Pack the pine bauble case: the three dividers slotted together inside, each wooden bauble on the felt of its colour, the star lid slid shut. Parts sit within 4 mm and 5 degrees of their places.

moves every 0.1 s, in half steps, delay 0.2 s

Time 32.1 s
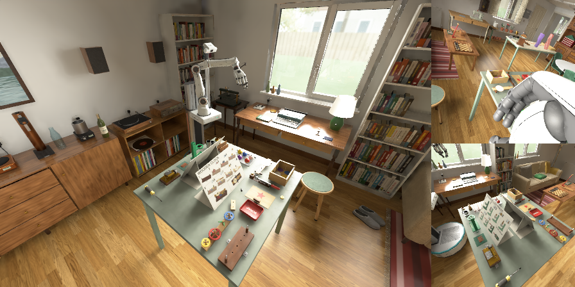C533 R582638728528595491511487401026t522543676i533590678m509590678r486557594l470555585e455598766

B526532471
B529536467
B531539465
B533541463
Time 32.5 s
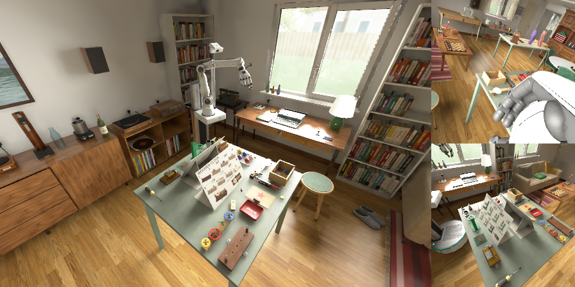C533 R595638717527595488503487401026t522543676i533590678m509590678r486557594l470555585e472598765

B536544460
B539547457
B541550454
B542551453
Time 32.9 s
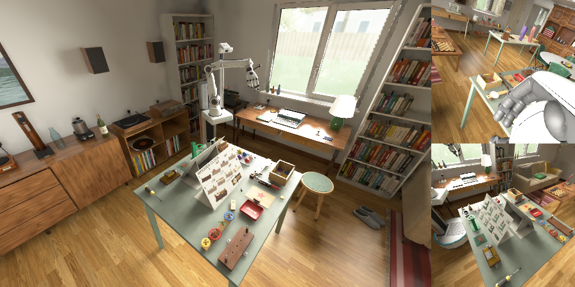C533 R610638701526595485491487401026t522543676i533590678m509590678r486557594l470555585e495598762

B543552453
B544553451
B546555449
B547556448
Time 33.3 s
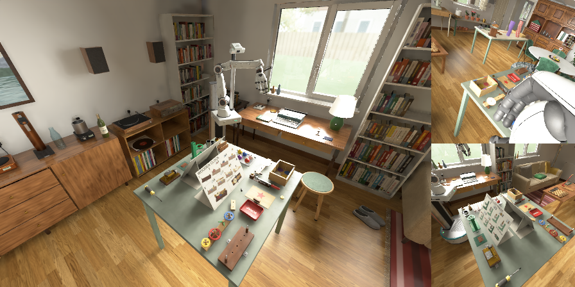C533 R627638678523596482477487404026t522543676i533590678m509590678r486557594l470555585e522598755

B548556448
B548557447
B547557448
B548557448
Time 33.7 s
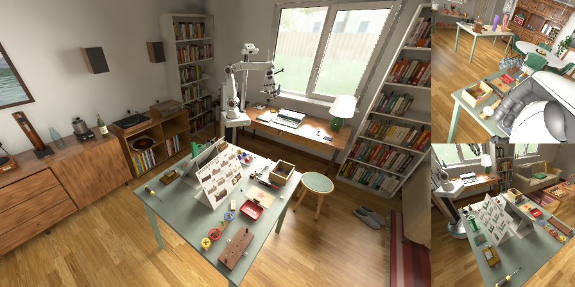C533 R643639646520596478460487409026t522543676i533590678m509590678r486557594l470555585e550598743

B546555449
B547556448
B545554450
B543552453
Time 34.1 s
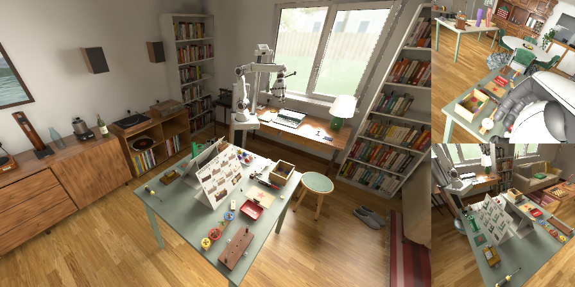C533 R651638620516596475448487416026t522543676i533590678m509590678r486557594l470555585e576598727

B542551453
B541550454
B538546458
B537545459
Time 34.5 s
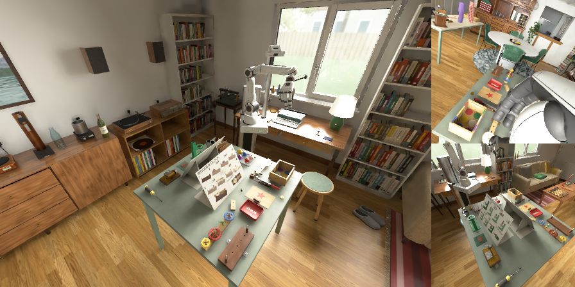C533 R656638592513596473436487424026t522543676i533590678m509590678r486557594l470555585e596598709

B535542461
B531539465
B529536468
B526532471
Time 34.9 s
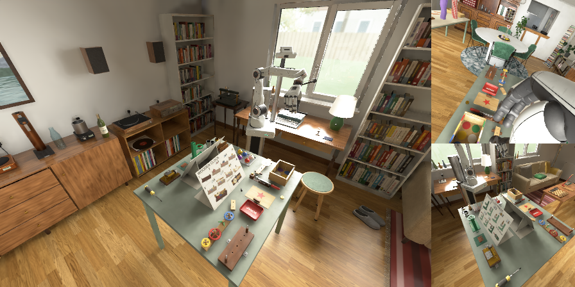C533 R656639565509596472427487433026t522543676i533590678m509590678r486557594l470555585e611598692

B523529474
B520525477
B517521480
B514518484
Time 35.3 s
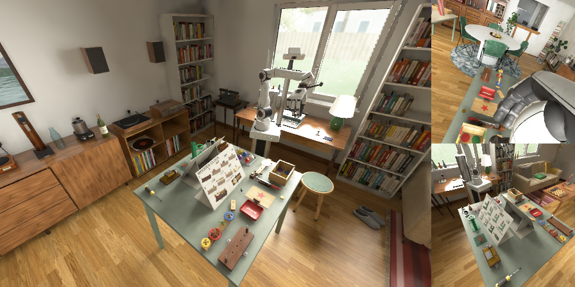C533 R655639551507596471422487439026t522543676i533590678m509590678r486557594l470555585e620598679

B511514488
B508510491
B504505495
hold
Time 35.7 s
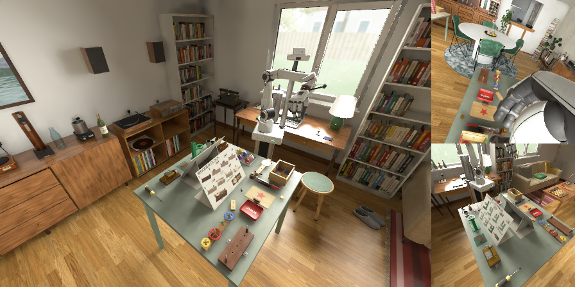C533 R654639541505596471419487443026t522543676i533590678m509590678r486557594l470555585e624598672

hold
hold
hold
hold
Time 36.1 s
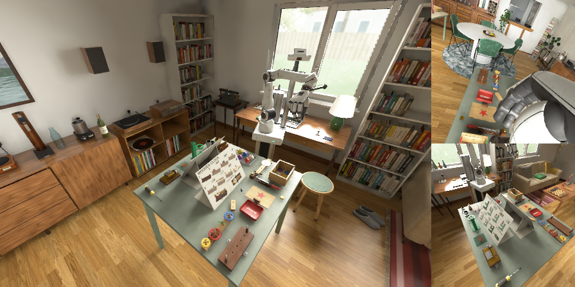C533 R653638541505596471419487443026t522543676i533590678m509590678r486557594l470555585e625598672

hold
R483496496497502499500
R467494490496506498500
R451496486494506499500
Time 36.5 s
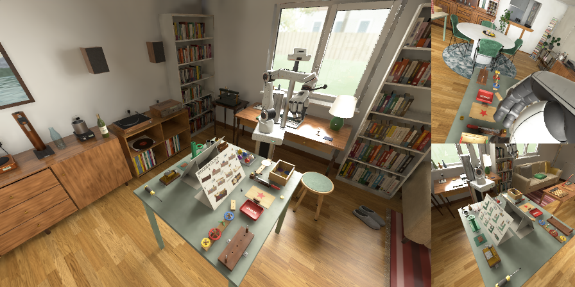C533 R651638540505595470418487444026t522543676i533590678m509590678r486557594l470555585e625598672

R440498484492504503500
R427500483490504507500
R417504482489504509500
R408508483489500512500
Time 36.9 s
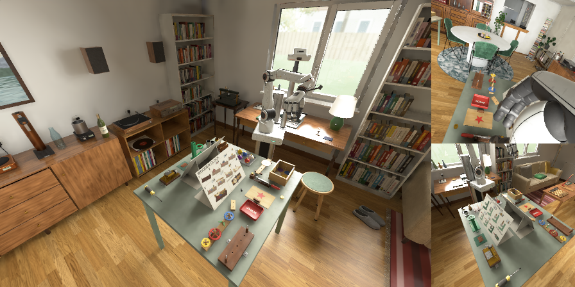C533 R640638536503594465417483447026t522543676i533590678m509590678r486557594l470555585e625599675

R402510485488498515500
R397512488488496518500
R397512492488496522500
R399514498489494524500
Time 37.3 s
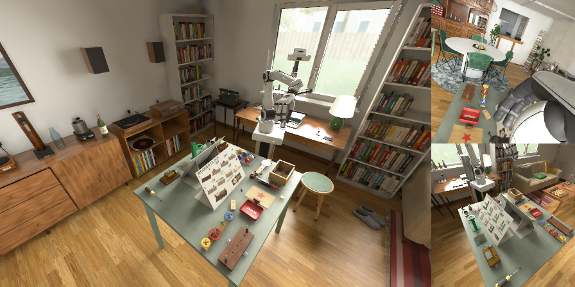C533 R616640532493590457421469447026t522543676i533590678m509590678r486557594l470555585e628600682

R397516502493492526500
R396520505496490527500
R397522510497488528500
R401524516498488527500
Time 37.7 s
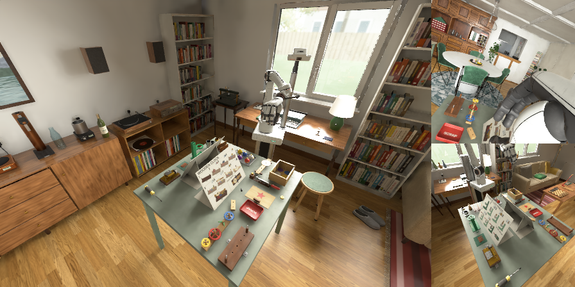C533 R596643531482587453430455444026t522543676i533590678m509590678r486557594l470555585e634601686

R403526522501488528500
R402528530504488528500
R406528535506486527500
R407530541510484527500
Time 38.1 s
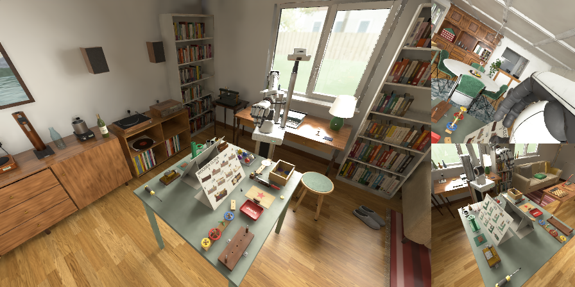C533 R574649535470583452447444437026t522543676i533590678m509590678r486557594l470555585e642602686

R414530544512486523500
R429524541512488518500
R447518536510490512500
R458516532509492511500
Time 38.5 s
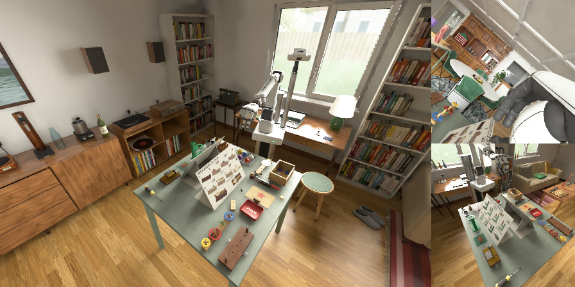C533 R555656544461580455465442427026t522543676i533590678m509590678r486557594l470555585e648601680

R455520534510490512500
R445530547516486514500
R435538561520482513500
R433544569522478512500
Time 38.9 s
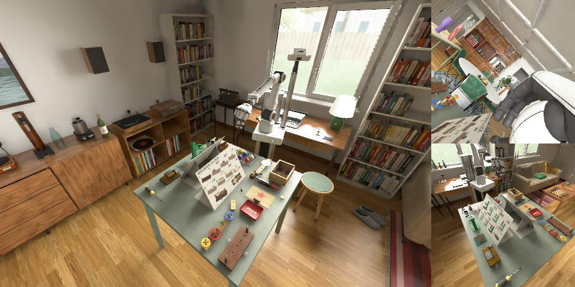C533 R545661552458580458477446419026t522543676i533590678m509590678r486557594l470555585e649600674

R437548572521476510500
R443548575523474509500
R449548576523474506500
R454548577524474504500
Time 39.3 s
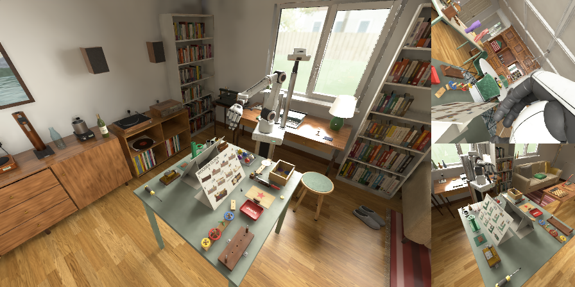C533 R530672570458583464501461408026t522543676i533590678m509590678r486557594l470555585e643598664

R460550578524474504500
R463550576524472501500
R468552576523472499500
R472556575522470498500
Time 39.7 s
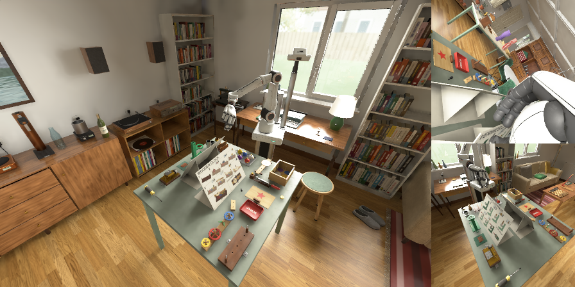C533 R522682586462587469519475405026t522543676i533590678m509590678r486557594l470555585e630597658

R477558575521470496500
R478560573520472494500
R481564574519470493500
R485568569516470492500
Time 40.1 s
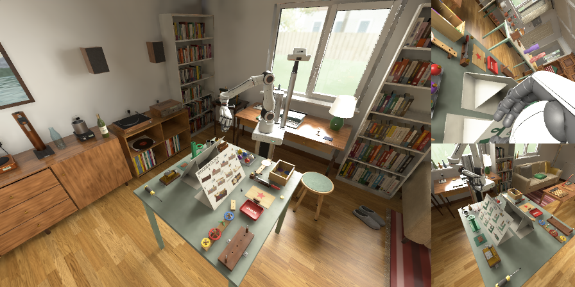C533 R517697605471593475543489410026t522543676i533590678m509590678r486557594l470555585e613599657

R489570560516474492500
R493568548513478491500
R495562537512480492500
R497556525510484493500
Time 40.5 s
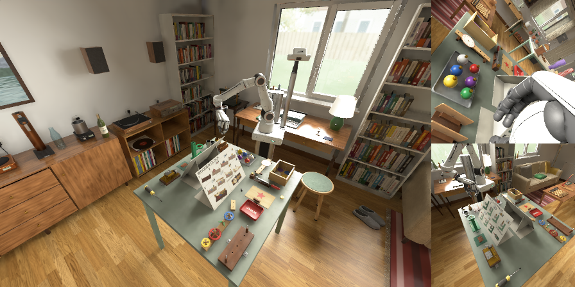C533 R515712618482596479559494419026t522543676i533590678m509590678r486557594l470555585e597604658

R498548516507486493500
R500538507504488495500
R500528500503492498500
R502512499
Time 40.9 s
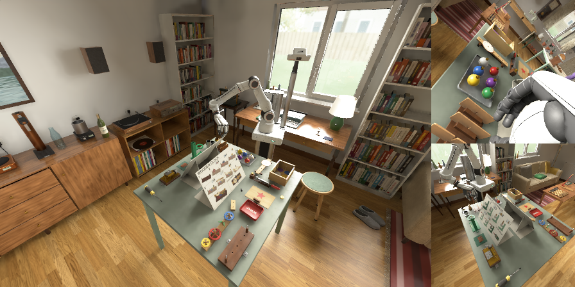C533 R515722622489598482567494426026t522543676i533590678m509590678r486557594l470555585e586609658

hold
hold
hold
hold
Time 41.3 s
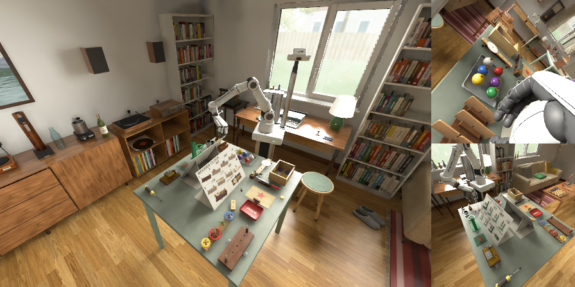C533 R515723622489598483567494426026t522543676i533590678m509590678r486557594l470555585e585610657

hold
R504498500
R506498498
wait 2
R498518504i500499500m500499500
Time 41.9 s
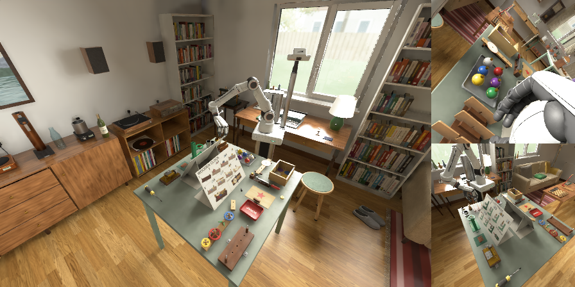C533 R515723621489598483567495426026t522543676i533590678m509590678r486557594l470555585e586610657

R494536506t500504500i500495500m500496500
R494550506m500495500
R496554505t500504500i500497500
R498556504501500502500t500504499i500497499m500498499r500500499l500500499
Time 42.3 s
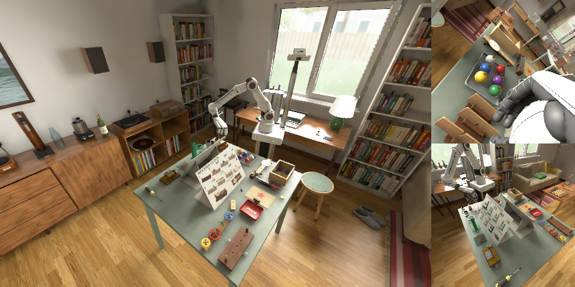C533 R514732622489598483567494426018t522546676i533585678m509586678r486557594l470555585e581613657

R499554503t499500500i501500500m500500501r500499500l500500499
R504548502t500502500i500498500m500499500r500500499
R503536501t500507498i499496499m500496499r500501496l500501497
R503526501t500500501i500501500m500501500r500500501l500500501
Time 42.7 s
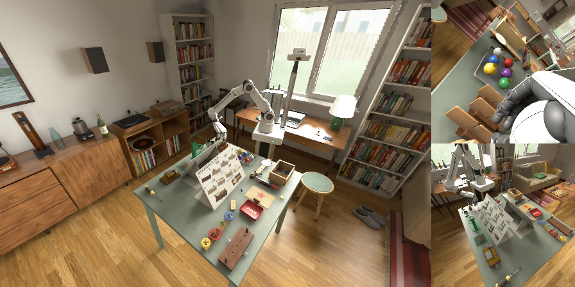C533 R513743623489598483567495426015t521548676i534584678m509585678r486557594l470555584e576617657

R503522501m500502500r500500502
R502518499
R503514501t500497500l501500500
Rt501498500
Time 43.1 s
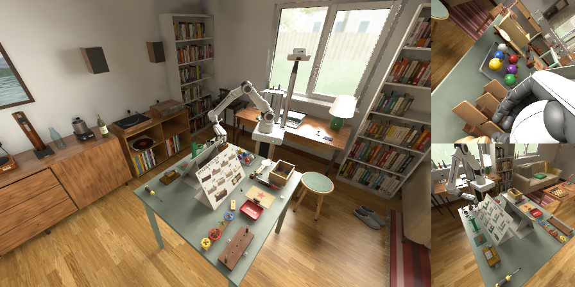C533 R513748623489598483567495426015t520549677i534585678m509585677r486557594l469555585e573619657

R504502502
Rt502502500i500497500m500498500
Rt502504500i500495500m500496500
Rt502504500i500495500
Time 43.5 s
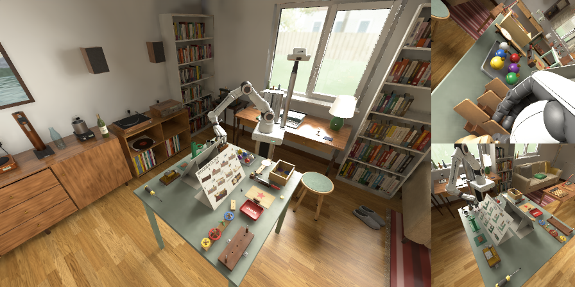C533 R513749623488598483567495426014t520549676i534583678m509584677r486557594l470555585e573620657

Rt502504500i500495500m500496500
Rt502504500i500495500m500496500
Rt501504500i500494500m500496500
Rt501504500m500496500
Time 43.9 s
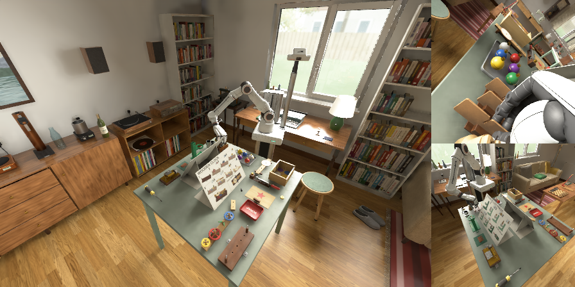C533 R513749623489598483567495426004t520553676i534578678m509580678r486557594l470555585e572620657

Rt501499500i499499499m500496500
Rt502503499i499496499m500499500
Rt503513495i498492497m500496497r500500497l500501497
Rt504522492i497488496m499492495r500500496l501500496
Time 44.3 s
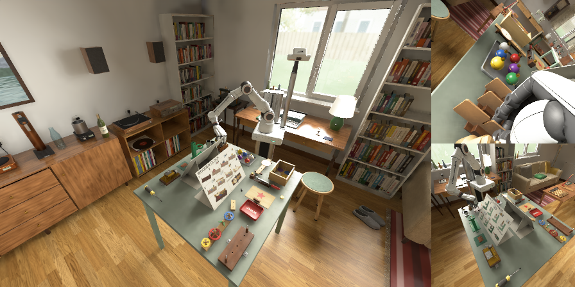C533 R513749623488598483567495426000t520555676i534575678m509576678r486557594l470555584e573620657

Rt504524491i497487495m499490495r500500496l501501496
Rr500500496l501501496
Rr500500496
Ri496488495r500501496l500501497
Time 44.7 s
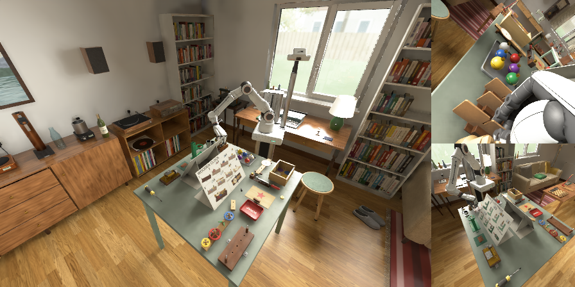C533 R513749623489598483567495426000t520556676i535574678m509576677r486557589l470557580e573620657

Rr500501496l500501497
hold
R503498501r499501496l500501497
R503488501
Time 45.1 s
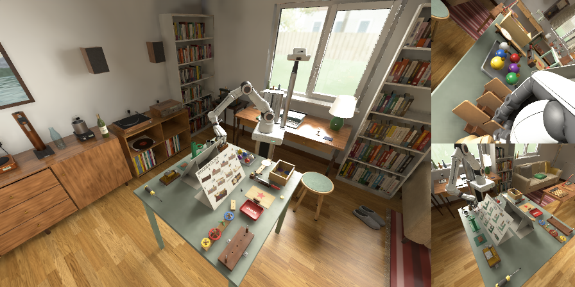C533 R513749623489598483567495426000t519556676i534574678m509576677r486558584l470558576e573620657

R501476502r500501497l500501497
R501462502t503516495i498491497m499494497r500502498l500501498
R502454499i498492497r500502498
R507448496r499502499
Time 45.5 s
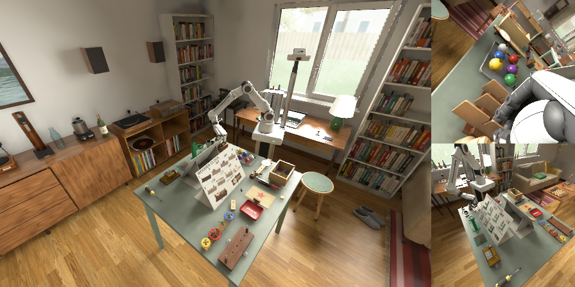C533 R513745623488598483567495426000t520556676i534574678m509576677r486559580l469559573e575618657

R513448491t504517494i498491496m500493496
R533452481501500502500t503516495i498492497m500493497
R553458468500498504500t504518493i497491496m500492496
R570466457502496506500t503516495i497492497m499493497
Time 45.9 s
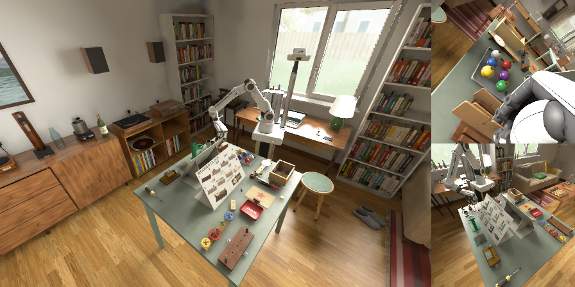C533 R517734621488598483567496426000t520556676i534574678m509576677r485561580l469560572e583612657

R580470451501494509500
R587474444499494510500t503516494i498491496m499492496
R591476441498494511500t504519493i498489496m500491495
R591480441497492509500t504521492i497488496m500490495
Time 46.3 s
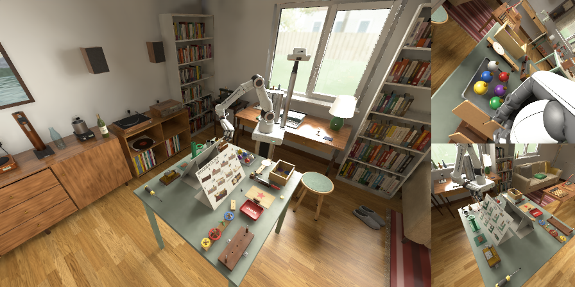C533 R533727610481597484569502428000t519557676i533574678m508577677r485561580l469560572e600603654

R588484441495490508500t504522491i497488495
R585486440493490504500m499490495
R587488439492490503500
R586490438493488500500
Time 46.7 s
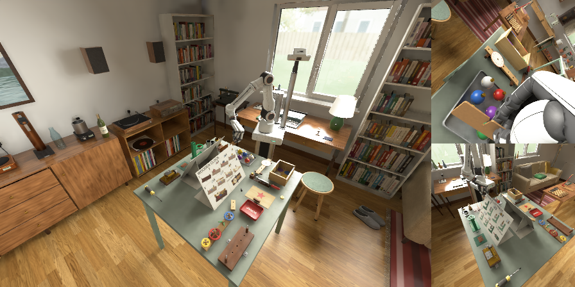C533 R552724597475595481573506432000t520557676i534574678m510576677r485561580l469560572e618598654

R583490437491486497500
R580490436491486494500
R580492436493486493500
R582494435495486492500
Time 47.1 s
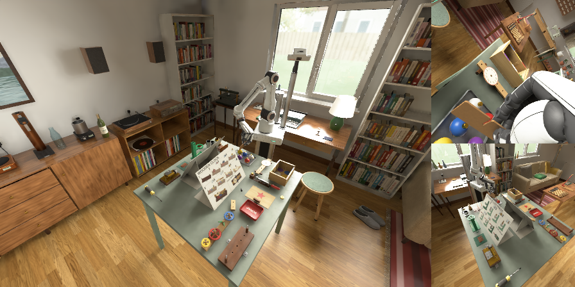C533 R570722583477594475579503439000t520557676i534574678m510576677r485561580l469560572e627597656

R579494435493488493500
R580494432495488492500
R579496430496486491500
R578498429496486491500
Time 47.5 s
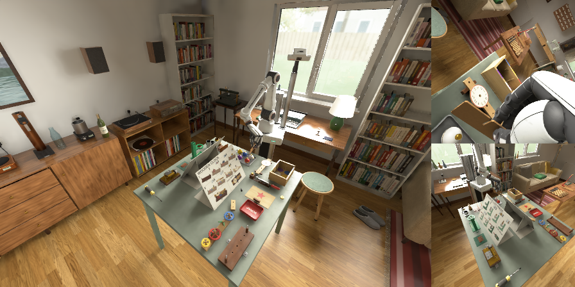C533 R589721568484594471585498447000t520557676i534574678m510576677r485561580l469560572e629597656

R577498427498488489500
R577498427503488491500
R577498427505490492500t504522492i497489496m498489494
R572500427505492492500
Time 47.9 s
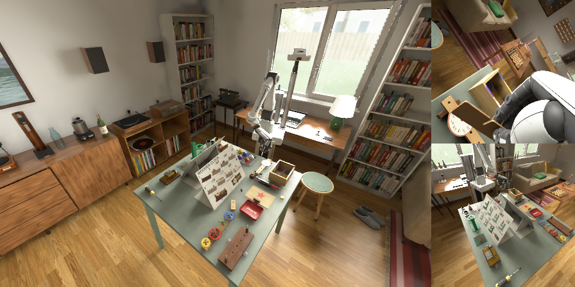C533 R606720553491596472589495455000t520557676i534574678m510576677r485561580l469560572e626598650

R570502428506492494500
R564502433504492495500
R560502438503494498500
R552504445503494498500
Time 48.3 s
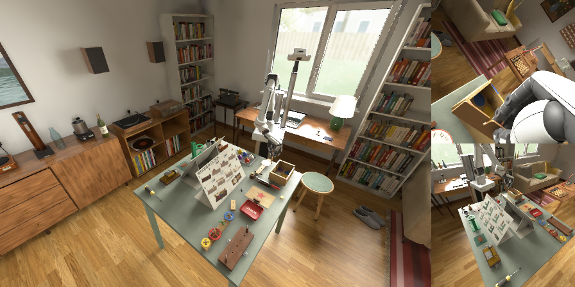C533 R624721536496597478592495460000t520557676i534574678m508576677r485561580l469560572e624600639

R545504452
R537506457499498498500
R530506466499498498500
R523508473499498498500
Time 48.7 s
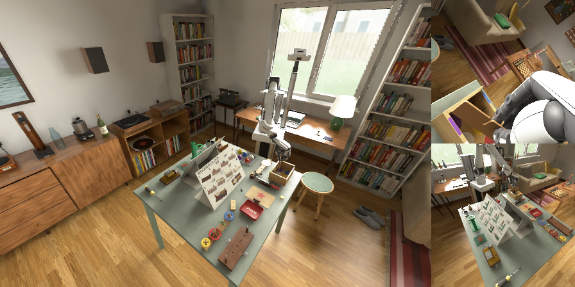C533 R633722527496598480593496462000t520557676i534574678m508576677r485561580l469560572e624602630

R516508480
R508504490
R502500499t503519493i497490496m500491496
Rt503515495i498492497m500493497
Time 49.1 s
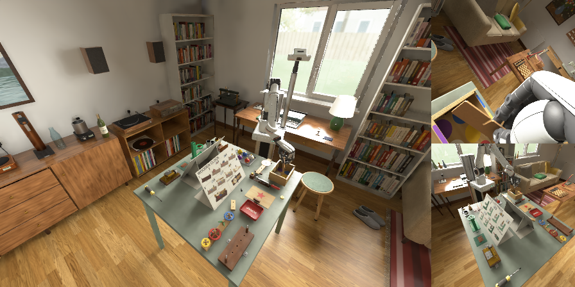C533 R637724522497598480593496463000t520557676i534574678m508576677r485561580l469560572e624604626

hold
hold
hold
R498498504
R496498505
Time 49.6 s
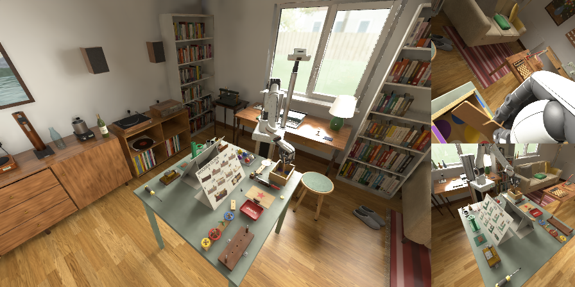C533 R637724522497598480593495463000t520556676i534574678m509577677r485561580l469560572e624604626

hold
hold
hold
R500506500499502498500
R499512498498504494500
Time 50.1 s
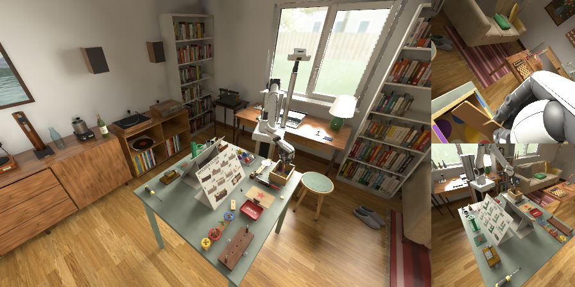C533 R636724522497598479593495463000t520556676i534574678m509577677r485561580l469560572e624604626

R499516498497506492500
R500514500497508492500
R499514503498506494500
R498514501500504496500
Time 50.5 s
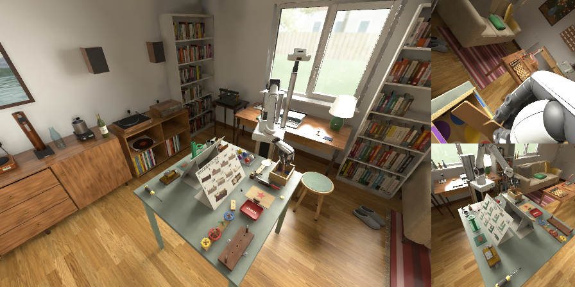C533 R637728522501598478591490459000t520556676i534574678m509577677r485561580l469560572e623605624

R498516501
R499516503
R500516504
R499514503498502501500
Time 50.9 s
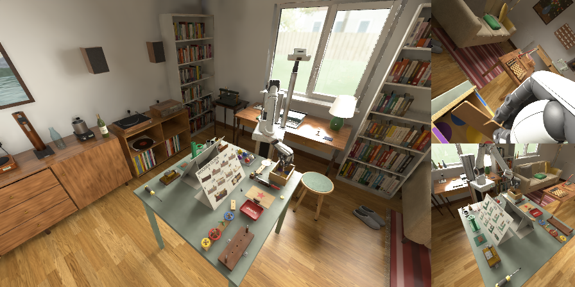C533 R637732522502598478590488458000t520556676i534574678m509577677r485561580l469560572e622606622

R501510502497506499500
R501508502499510498500
R499508503500516500500
R499506503500520500500
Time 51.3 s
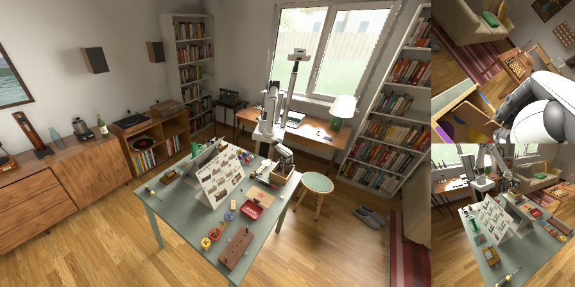C533 R637734521502597478588488454000t520556676i534574678m509577677r485561580l469560572e622606621

R500504504500522500500t502516495m499492496
R499502503498522501500t503519493i498491496m499491495
R501502502498520501500t503521493i497490496m499489495
R501500502500518500500t503522492i497489496m499489494
